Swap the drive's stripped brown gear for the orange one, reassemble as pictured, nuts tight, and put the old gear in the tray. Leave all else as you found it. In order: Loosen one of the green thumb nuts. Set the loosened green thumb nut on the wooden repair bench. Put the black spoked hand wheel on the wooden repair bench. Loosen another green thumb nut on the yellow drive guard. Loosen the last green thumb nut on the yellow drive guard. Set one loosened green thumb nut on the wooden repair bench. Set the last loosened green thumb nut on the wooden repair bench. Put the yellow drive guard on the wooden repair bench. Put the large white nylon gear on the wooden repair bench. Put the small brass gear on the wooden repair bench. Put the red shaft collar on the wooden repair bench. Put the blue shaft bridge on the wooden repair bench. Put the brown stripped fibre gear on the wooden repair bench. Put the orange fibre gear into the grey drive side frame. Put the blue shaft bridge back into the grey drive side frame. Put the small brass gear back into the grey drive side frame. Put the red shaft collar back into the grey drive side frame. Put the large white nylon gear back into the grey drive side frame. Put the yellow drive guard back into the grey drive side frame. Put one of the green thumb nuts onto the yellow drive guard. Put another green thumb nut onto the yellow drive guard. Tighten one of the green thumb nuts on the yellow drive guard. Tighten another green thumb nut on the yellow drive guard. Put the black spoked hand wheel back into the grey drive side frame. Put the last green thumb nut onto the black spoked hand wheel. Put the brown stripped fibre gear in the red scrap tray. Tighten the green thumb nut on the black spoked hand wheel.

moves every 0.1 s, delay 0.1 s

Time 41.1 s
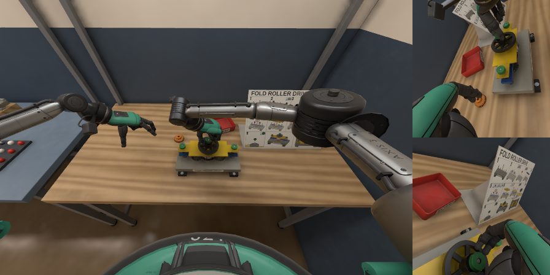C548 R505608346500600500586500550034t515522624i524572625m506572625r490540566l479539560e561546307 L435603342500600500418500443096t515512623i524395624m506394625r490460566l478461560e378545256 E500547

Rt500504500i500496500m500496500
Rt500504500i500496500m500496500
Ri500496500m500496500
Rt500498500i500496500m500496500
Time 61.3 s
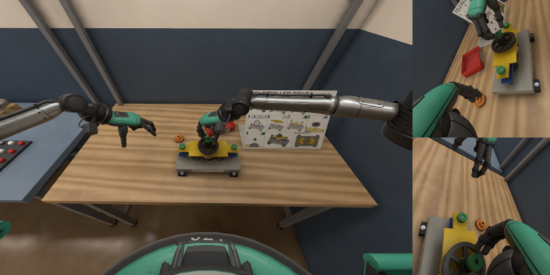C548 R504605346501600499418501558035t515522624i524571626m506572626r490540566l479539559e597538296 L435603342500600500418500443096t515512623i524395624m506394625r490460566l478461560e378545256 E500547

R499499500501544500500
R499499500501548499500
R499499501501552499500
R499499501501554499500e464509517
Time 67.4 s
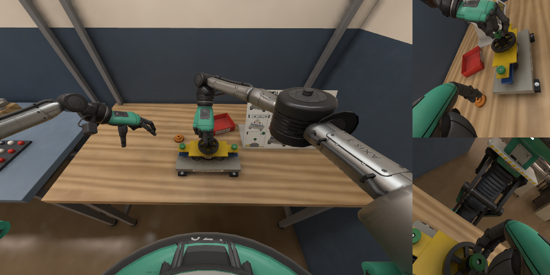C548 R504607346501600500494500400023t514526624i525564625m506564625r490543555l478542551e548545306 L435603342500600500418500443096t515512623i524395624m506394625r490460566l478461560e378545256 E500547

R500492500500512500500t500498500i500503500m500502500
R500493500500520500500t500494500i500507500m500507500r500499502l500499501
R500496500501535500500t501496500r500498504l500499504
R501499500501547500500t501498500i499505500r500496505l501498506e555502497
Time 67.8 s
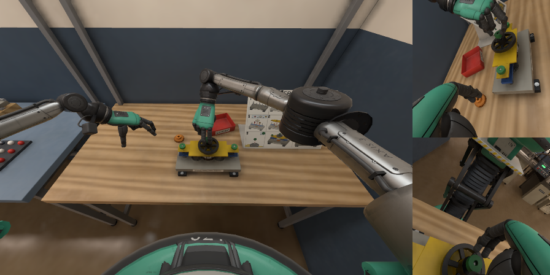C548 R504604346501600500471500404031t514522625i524568625m506568625r490543556l478541551e554545307 L435603342500600500418500443096t515512623i524395624m506394625r490460566l478461560e378545256 E500547

R501500500501553500500m501502500r500498506l501500504
R501500500500554500500l500500502
R501500499501554501500l500500502e557498483
R500499499501554501500r500500502
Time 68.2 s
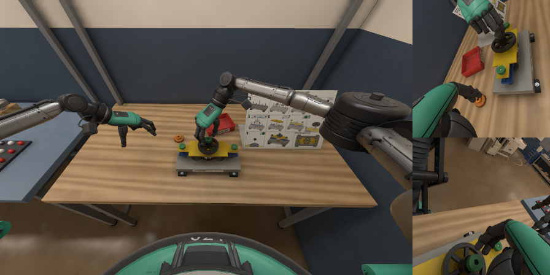C548 R504604346502600500413502450035t515521624i523572625m506572625r490540563l478540556e577546304 L435603342500600500418500443096t515512623i524395624m506394625r490460566l478461560e378545256 E500547

R500499499501551501500r500500502
R500499500501548501500r500500502l501500502e531482486
R500500500501544501500r500500502
R499499500501541501500
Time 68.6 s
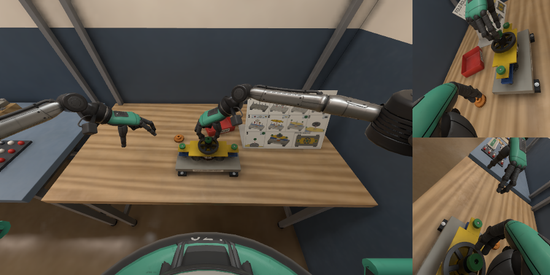C548 R505604346501600500402501520035t515522624i523572625m507572625r490540565l479540558e594541298 L435602342500600500418500443096t515512623i524395624m506394625r490460566l478461560e378545256 E500547

R499500499501539500500l500499501e506488497
R499500499501540500500
R500500500501541500500
R500499501501544500500
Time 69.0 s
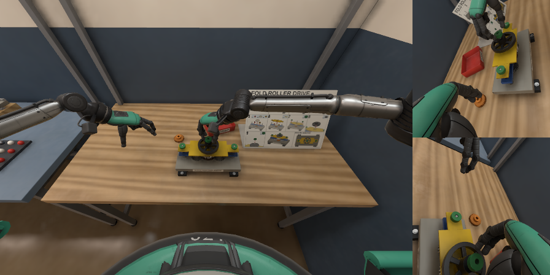C548 R504604346501600500429501570035t515522624i523572625m507572625r490540566l479539560e597536296 L435602342500600500418500443096t515512623i524395624m506394625r490460566l478461560e378545256 E500547

R500499501501549499500
R499499500501553499500e468509516
R499499500501554499500
R499500501501554499500e456509517
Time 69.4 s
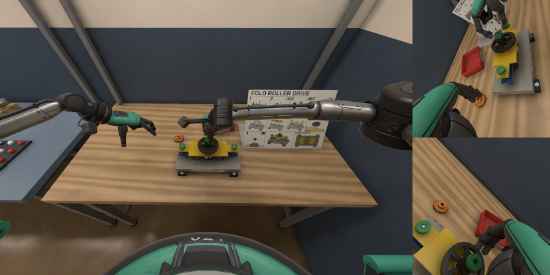C548 R504604346500600500492500600035t515522624i523572625m507572625r490540566l478539560e590539300 L435602342500600500418500443096t515512623i524395624m506394625r490460566l478461560e378545256 E500547

R499500500500555498500
R500500499500555498500e452513511
R500500499500554498500e453505508
R500503499500545498500e459497506
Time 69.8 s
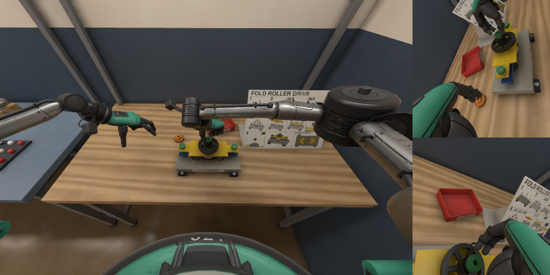C548 R504604346499600500564500577035t515522624i523572625m507572625r490540566l478539560e572544306 L435603342500600500418500443096t515512623i524395624m506394625r490460566l478461560e378545256 E500547

R500508499500527499500
R501510499499511499500
R501506499
hold
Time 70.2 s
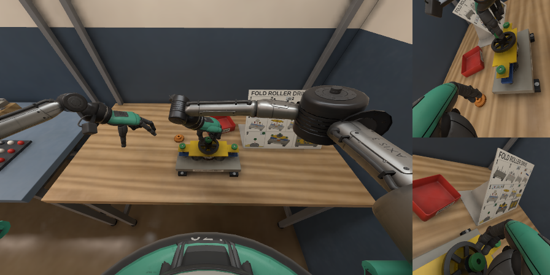C548 R505607346501600500586500550035t515522624i523572625m507572625r490540566l478539560e561545307 L435602342500600500418500443096t515512623i524395624m506394625r490460566l478461560e378545256 E500547

R500500499500500500500
hold
hold
Rt500506500i500495500m500495500
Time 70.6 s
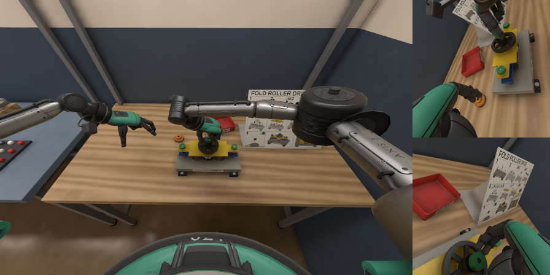C548 R504607346501600500586499550035t515522624i523572625m507572625r490540566l478539560e561545307 L435602342500600500418500443096t515512623i524395624m506394625r490460566l478461560e378545256 E500547

hold
Ri500495500m500495500
Rt500505500i500495500m500495500
Rt500505500i500495500m500495500
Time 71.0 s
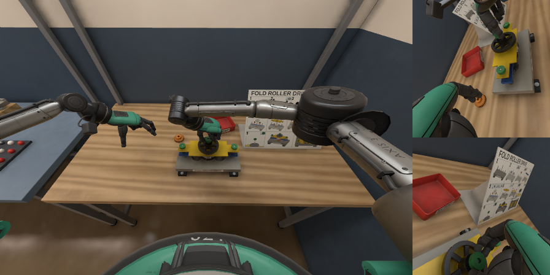C548 R504607346501600500586500550025t515527625i523567625m507567625r490540566l478539560e561545307 L435602342500600500418500443096t515512623i524395624m506394625r490460566l478461560e378545256 E500547

Rt500499500i500499500m500495500
Rt500505498i500497499m500498499
Rt501512496i499494498m499496497r500500497l501500498
Rt501514496
Rm500495498r500500497l501501497
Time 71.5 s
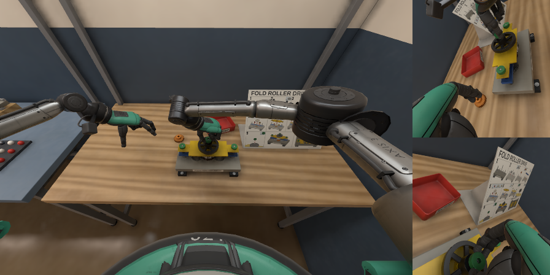C548 R504607346501600500586500550021t515528624i524565625m506564625r490540565l479539559e561545307 L435602342500600500418500443096t515512623i524395624m506394625r490460566l478461560e378545256 E500547

R500499500500490500500i499494498r500500497l501500497
R501500500500470500500r500500497e522486500
R501500500500453501500t501513497i499493498r500500497l500500498
R501499500499447501500m500494498r500500497l500500498
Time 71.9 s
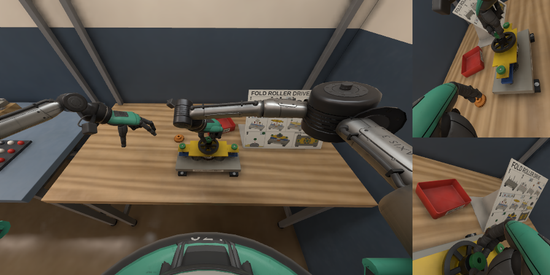C548 R504607346501600500569499572021t515529624i524565625m506564625r490540561l479539556e565543307 L435602342500600500418500443096t515512623i524395624m506394625r490460566l478461560e378545256 E500547

R500500500499446500500t501516496i499492498m499493498l500500498e545486490
R500500500499446500500t501517495m499493497r500501497l500501498
R500500500499445501500l500501498e543488484
R500500500499445501500
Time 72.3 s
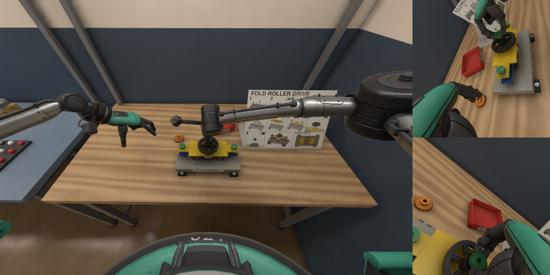C548 R504607346501600499498501600020t515529624i524565625m506564625r490540558l479540553e582537303 L435603342500600500418500443096t515512623i524395624m506394625r490460566l478461560e378545256 E500547

R500500499499449501500i499491498r499501499l500501499
R501501499499455501500e516486491
R501501499499459501500
R500500500499462501500r500502499l500501499
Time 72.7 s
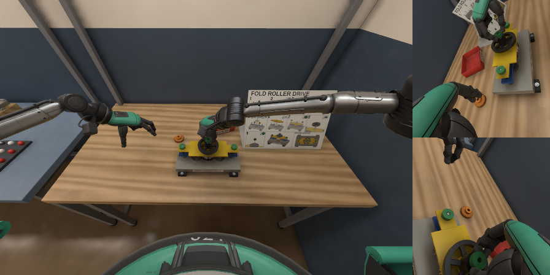C548 R504607346502600500434501575020t515530624i524565626m506564625r490541557l478541552e594532298 L435603342500600500418500443096t515512623i524395624m506394625r490460566l478461560e378545256 E500547

R500501500499465501500
R500501500499466501500
R499500500500464501500e499535500
R499501499499458501500e493545501
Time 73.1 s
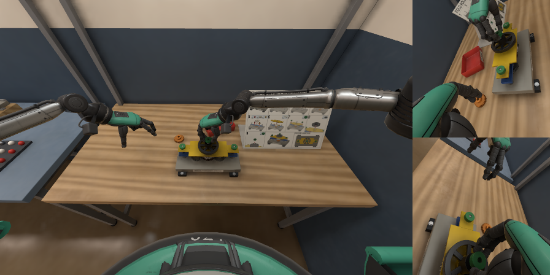C548 R504607347501600500405501533020t515530624i524565626m506564625r490543556l478542551e594532298 L435603342500600500418500443096t515512623i524395624m506394625r490460566l478461560e378545256 E500547

R500501499499453500500
R500501499499449500500
R500500499499447500500
R500500499499446500500
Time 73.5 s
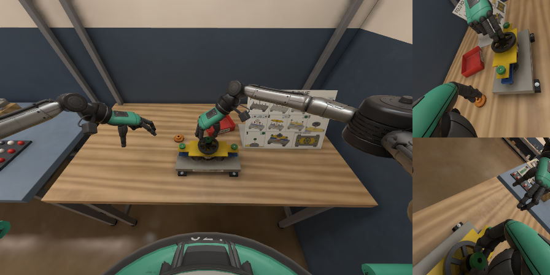C548 R504607346500600500406501466020t514529624i524564626m506564624r490543556l478542551e587546300 L435602342500600500418500443096t515512623i524395624m506394625r490460566l478461560e378545256 E500547

R500500499499445499500e440499515
R500500499499445499500e436492512
R500499499499450499500
R500499499500469499500
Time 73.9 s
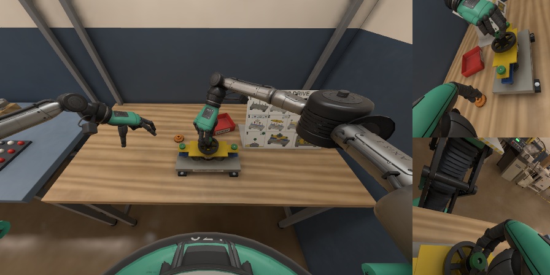C548 R504607346499600500457500410020t514529624i524564625m506564624r490543556l478542551e564546306 L435603342500600500418500443096t515512623i524395624m506394625r490460566l478461560e378545256 E500547

hold
hold
hold
R500497499
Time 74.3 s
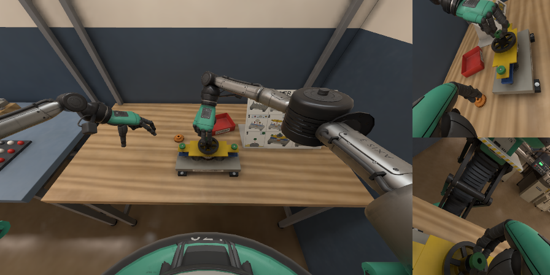C548 R504607346499600500474500403020t514529624i524563625m506563624r490543556l478542551e555546307 L435602342500600500418500443096t515512623i524395624m506394625r490460566l478461560e378545256 E500547

R500495499t504517495i498492497m501494498
R501492499
R501490499500500499500
R501487499
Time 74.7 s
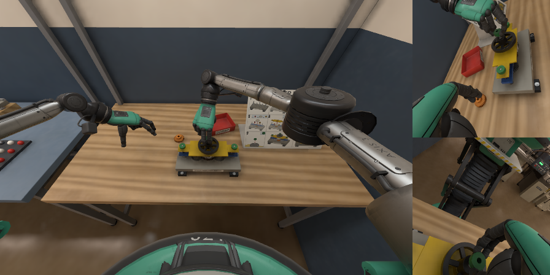C548 R504605346500600500474500403020t515529624i523564625m507564625r490543556l478542551e556545307 L435602342500600500418500443096t515512623i524395624m506394625r490460566l478461560e378545256 E500547

R500486500
R500490501e500492501
hold
hold
